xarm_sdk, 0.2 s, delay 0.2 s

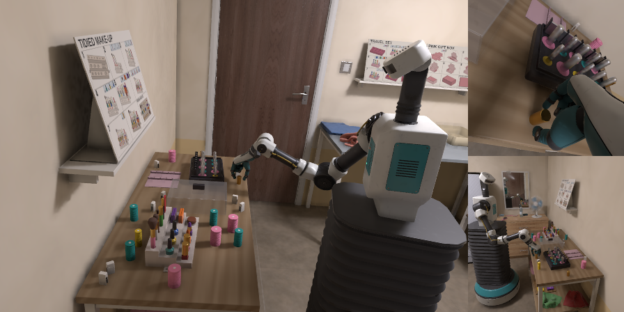R 571 -356 35, -1 0 -100, 100 1 -1, 19, tips 15 23 125, 15 71 125, 7 43 74, -10 40 66, -22 39 60. Base. Camera 315 1060 751, 19 -90 -39, -97 -23 8
arm.set_servo_cartesian([571.3, -356.4, 35.5, -179.3, 0.1, 90.5])
arm.set_gripper_position(167)
arm.move_thumb(15.4, 23.1, 124.5)
arm.move_index(15.4, 70.5, 125.5)
arm.move_middle(6.7, 43.5, 74.3)
arm.move_ring(-10.2, 40.2, 65.8)
arm.move_little(-21.6, 38.8, 59.6)
base.move(0.0, 0.0, 0.0)

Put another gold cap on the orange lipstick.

arm.set_servo_cartesian([571.5, -356.4, 35.6, -179.5, 0.1, 90.5])
arm.set_gripper_position(100)
arm.move_thumb(15.4, 28.1, 124.5)
arm.move_index(15.4, 65.5, 125.5)
arm.move_middle(6.6, 43.6, 74.5)
arm.move_ring(-10.2, 40.0, 65.5)
arm.move_little(-21.1, 38.8, 59.1)
base.move(0.0, 0.1, 0.0)
